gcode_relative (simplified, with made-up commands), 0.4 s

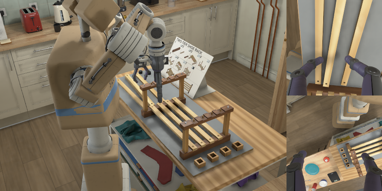R 284 -199 526, 0 0 -100, 0 100 0, 126, tips 0 -74 146, 0 74 147. L 242 602 124, -1 -1 -100, 84 54 -2, 50, tips 0 33 146, 0 -33 146. Base. Camera 195 -1260 1161, 3 85 -53, 100 -6 -5

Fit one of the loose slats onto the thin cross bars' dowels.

T1 G91 G1 X0.3 Y0.1 Z-0.1
T2 G91 G1 X-16.3 Y24.6 Z-22.3 A0.1 B-0.2 C-10.3 S50.0
